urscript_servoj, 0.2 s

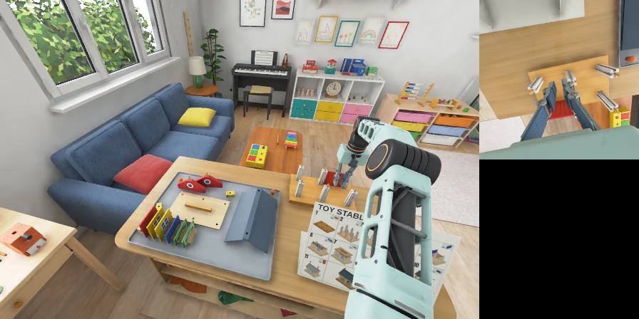R joints 18 66 13 44 -12 71 -10, 692 -151 189, -1 0 -100, -2 100 0, 17. Torso joints 443. Base. Camera 3 154 810, 76 17 -63, 22 -97 0
servoj([0.3056, 1.1512, 0.2186, 0.7760, -0.2103, 1.2422, -0.1663])
rq_move(224)
set_torso([0.443])
set_base([0.000, 0.000, 0.0000])

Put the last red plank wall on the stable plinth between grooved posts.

set_base([0.003, 0.010, -0.0095])
